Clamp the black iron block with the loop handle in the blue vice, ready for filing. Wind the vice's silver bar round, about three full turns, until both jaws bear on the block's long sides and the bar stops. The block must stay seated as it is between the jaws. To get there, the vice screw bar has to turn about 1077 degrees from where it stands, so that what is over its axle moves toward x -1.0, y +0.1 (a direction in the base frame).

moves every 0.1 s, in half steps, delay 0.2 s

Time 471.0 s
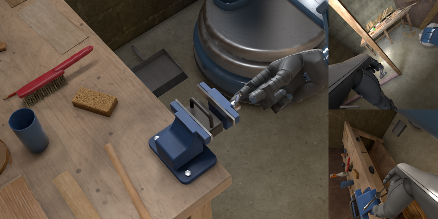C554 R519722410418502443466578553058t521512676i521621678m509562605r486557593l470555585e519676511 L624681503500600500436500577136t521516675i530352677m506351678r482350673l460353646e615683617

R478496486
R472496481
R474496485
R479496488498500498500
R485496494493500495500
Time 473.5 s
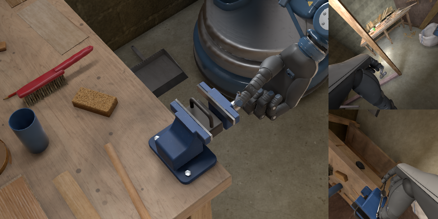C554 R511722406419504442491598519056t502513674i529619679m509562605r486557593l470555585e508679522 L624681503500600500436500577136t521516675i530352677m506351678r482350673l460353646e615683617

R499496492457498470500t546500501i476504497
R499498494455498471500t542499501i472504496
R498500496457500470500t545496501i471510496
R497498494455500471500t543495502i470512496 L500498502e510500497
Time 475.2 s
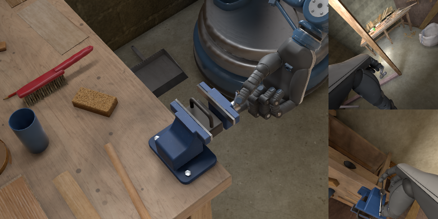C554 R512721405419504441506600498044t498522673i542614679m509562605r486557593l470555585e504680529 L624681503500600500436500577136t521516675i530352677m506351678r482350673l460353646e616683617

R492502497465500478500t543476502i458527492
Rt542475502i458528492
R492500497467502477500t543474502i458530491
R492500497465502478500t545473502i458531491
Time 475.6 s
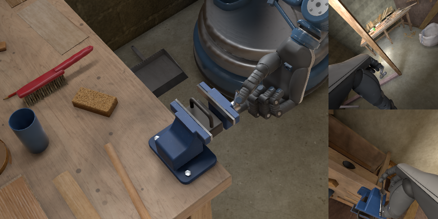C554 R512722405420504440508600495044t496522673i542614679m509562605r486557593l470555585e503680530 L624681503500600500436500577136t521516675i530352677m506351678r482350673l460353646e616683617

Rt545472501i458531490
R492500499467500477500t545471501i458533490
R492500499467500475500t545469501
R492500499467502475500t545468501i458534490
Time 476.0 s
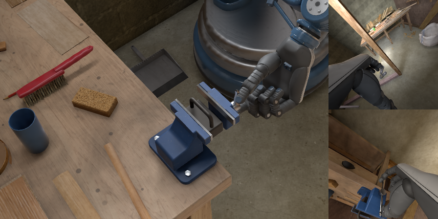C554 R512721405420503440508599494044t496523673i542614679m509562605r486557593l470555585e503680531 L625681503500600500436500577136t521516675i530352677m506351678r482350673l460353646e616683617

R492500499467502475500t545467500i457536489
R492500499467502475500t545466500
R492500499467502475500t545465499i457537488
R492500499467502475500t545463499i456538488
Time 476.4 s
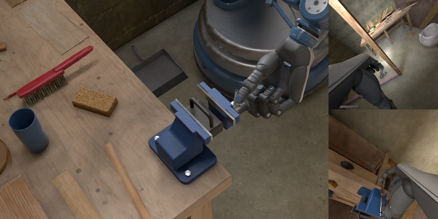C554 R512721405420503440510599492044t495523673i542614679m509562605r486557593l470555585e502680531 L624681503500600500436500577136t521516675i530352677m506351678r482350673l460353646e616683617

R492500499467502475500i456539488
R492498499467502475500t545462498i456540488
Rt545463498
R492500499467500477500t544464499
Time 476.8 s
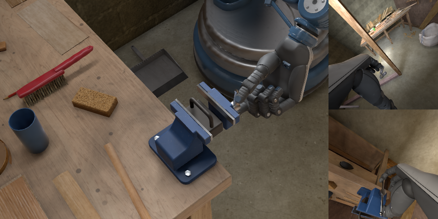C554 R512721406420503440511599490043t494523673i542615679m509562605r486557593l470555585e502680532 L624681503500600500436500577136t521516675i530352677m506351678r482350673l460353646e616683617

R492502499467500477500t544466499
R492502499467502477500t544468499
R492502499465502478500t543470499i456539487
Rt541471500 L498498502
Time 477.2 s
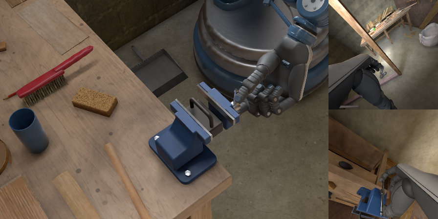C554 R512721406420504440512599489043t494524673i542616679m509562605r486557593l470555585e501680533 L624681503500600500436500577136t521516675i530352677m506351678r482350673l460353646e616683617

R492502499467502477500t541472500
R492502499467502477500t538472501
R492502499467502477500t536472501
Rt541472501
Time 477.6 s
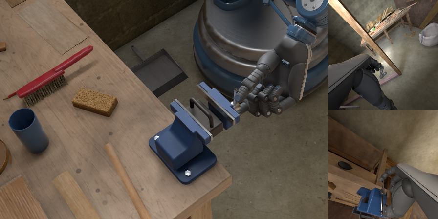C554 R512721406420503440514598487043t494525672i542616679m509562605r486557593l470555585e501681533 L624681503500600500436500577136t521516675i530352677m506351678r482350673l460353646e616683617

R492504499467502477500t540472501
Rt538472501
hold
R492504499468502479500t532472502
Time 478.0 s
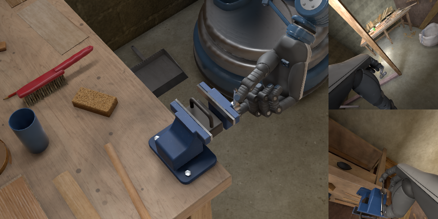C554 R512721406420504440515598486043t494525671i542616679m509562605r486557593l470555585e500681534 L624681503500600500436500577136t521516675i530352677m506351678r482350673l460353646e616683617

R492504499467502477500t534473502
R492502499467502477500t532473502
Rt525474501
Rt528473501
R492504497467502477500t524474501
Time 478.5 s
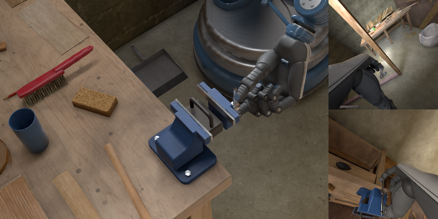C554 R512721406420503440516598485043t493525671i542617679m509562605r486557593l470555585e500681535 L624681503500600500436500577136t521516675i530352677m506351678r482350673l460353646e616683617

Rt528473501
Rt530473502
R492504499467502477500t529474502
Rt530473502
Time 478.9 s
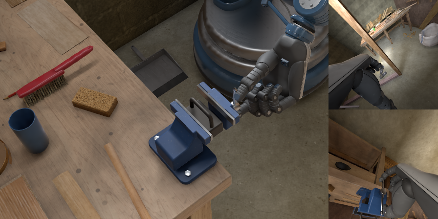C554 R512721406420503440516597484043t494526671i543617679m509562605r486557593l470555585e500681535 L624681503500600500436500577136t521516675i530352677m506351678r482350673l460353646e616683617

Rt525474501
R492504497467502477500t529474501
Rt526474501
Rt528474502
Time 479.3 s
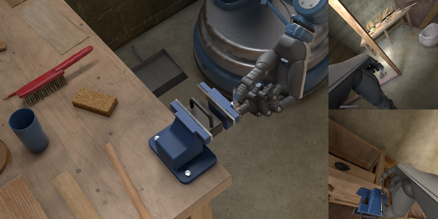C554 R512721406420503440517597483043t494525671i542617679m509562605r486557593l470555585e500681535 L624681503500600500436500577136t521516675i530352677m506351678r482350673l460353646e616683617

R492504497467502477500t530473502
Rt529474502
Rt530474502
R492504497469502477500t525474502
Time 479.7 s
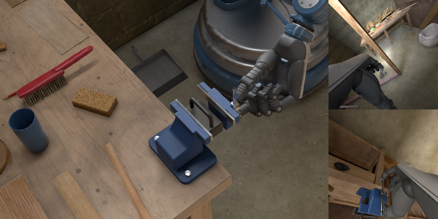C554 R512721406420503440518597481043t494525671i543617679m509562605r486557593l470555585e499681536 L624681503500600500436500577136t521516675i530352677m506351678r482350673l460353646e616683617

Rt527475502
R492504497469502475500t529474502
Rt524475501
Rt526474502
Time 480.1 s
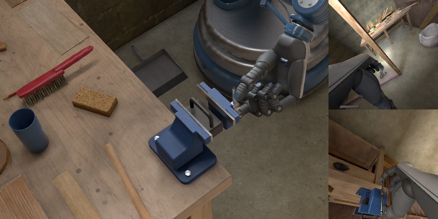C554 R512721406420502440518596480043t494525671i543617679m509562605r486557593l470555585e499681536 L624681503500600500436500577136t521516675i530352677m506351678r482350673l460353646e616683617

R492504497469502475500t530473502
hold
Rt529474502
R492504497469502475500t530474502
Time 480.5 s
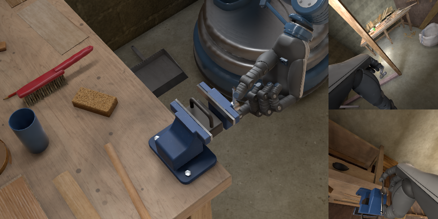C554 R512721406420502439519596479043t494525671i543617679m509562605r486557593l470555585e499681537 L624681503500600500436500577136t521516675i530352677m506351678r482350673l460353646e616683617

Rt525475502
R492504497469502475500t525474502
Rt529474502
R492504497469502475500t524475502
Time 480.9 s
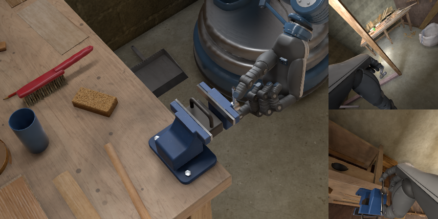C554 R512721406421502439520595478043t494525671i543617679m509562605r486557593l470555585e499681537 L624681503500600500436500577136t521516675i530352677m506351678r482350673l460353646e616683617

Rt526474502
R492502497469502475500t530474502
Rt525474502
R492504497469502475500t530473502
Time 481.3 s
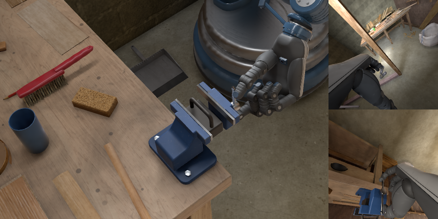C554 R512721406421502439521595477043t494525671i543617679m509562605r486557593l470555585e499681538 L624681503500600500436500577136t521516675i530352677m506351678r482350673l460353646e616683617

Rt524474501
R492502497469502475500t525474501
Rt529474502
R492504497469502475500t524474502
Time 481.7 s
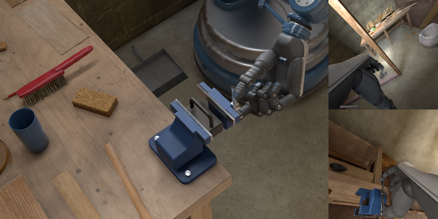C554 R512721406421502439521595475043t494525671i543617679m509562605r486557593l470555585e498681538 L624681503500600500436500577136t521516675i530352677m506351678r482350673l460353646e616683617

Rt526474502
R492502497469502475500t530474502
Rt525475502
Rt530473502
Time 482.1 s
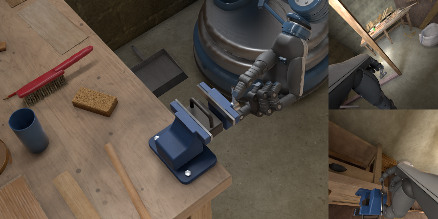C554 R512721406421502439522594474043t494525671i543617679m509562605r486557593l470555585e498681538 L624681503500600500436500577136t521516675i530352677m506351678r482350673l460353646e616683617

Rt524474502
Rt525474502
Rt527474502
R492504497471502477500t529474502
Rt524474502
R492502497471502475500t526474502
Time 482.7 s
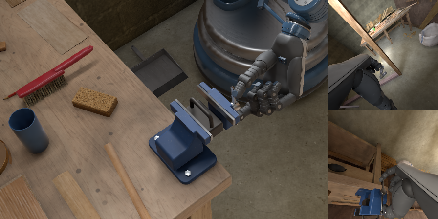C554 R512721406421502439523594473043t494525671i543617679m509562605r486557593l470555585e498681539 L624681503500600500436500577136t521516675i530352677m506351678r482350673l460353646e616683617

R492502497469502475500
Rt530474502
R490502499t525474502
R490502499469502475500t530473502
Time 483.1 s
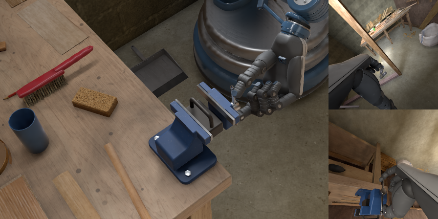C554 R512721406421502439524593472043t494525671i543617679m509562605r486557593l470555585e498681539 L624681503500600500436500577136t521516675i530352677m506351678r482350673l460353646e616683617

hold
R490502499469502475500t525474501
Rt527473502
R490502499469502475500t529474502
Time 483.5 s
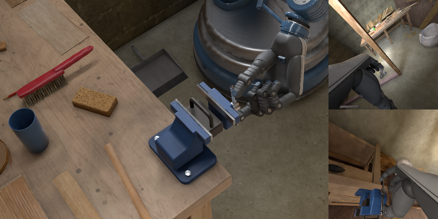C554 R512721406421502439525593471043t494526671i542618679m509562605r486557593l470555585e497681540 L624681503500600500436500577136t521516675i530352677m506351678r482350673l460353646e616683617

Rt526474502
R490502499469502475500t528473502
R490502501467502473500t530473502
Rt529473502
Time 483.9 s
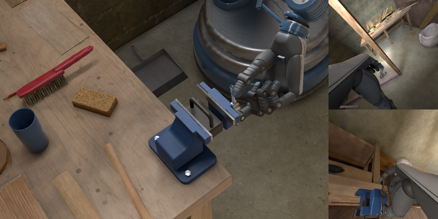C554 R512721406421502439525592470043t494526671i542618679m509562605r486557593l470555585e497681540 L624681503500600500436500577136t521516675i530352677m506351678r482350673l460353646e616683617

Rt530473502
R490502501469504475500t525474502
R490502501467504473500t530473502
Rt525473502
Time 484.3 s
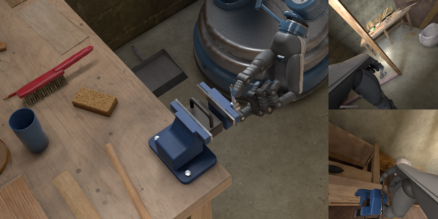C554 R512721406421502439526591469043t494526671i542619679m509562605r486557593l470555585e497681541 L624681503500600500436500577136t521516675i530352677m506351678r482350673l460353646e616683617

Rt529472502
R488504501467502473500t526473502
Rt530473502
Rt530472502
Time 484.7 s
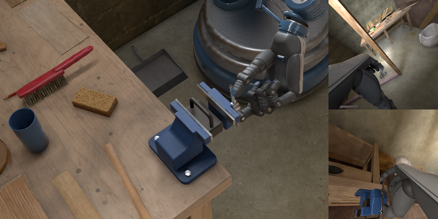C554 R512721406421502439527591467042t494526670i543619679m509562605r486557593l470555585e497681541 L624681503500600500436500577136t521516675i530352677m506351678r482350673l460353646e616683617

R490504501469502475500t526473502
Rt530473502
R490504501467502475500t525473502
Rt528472502
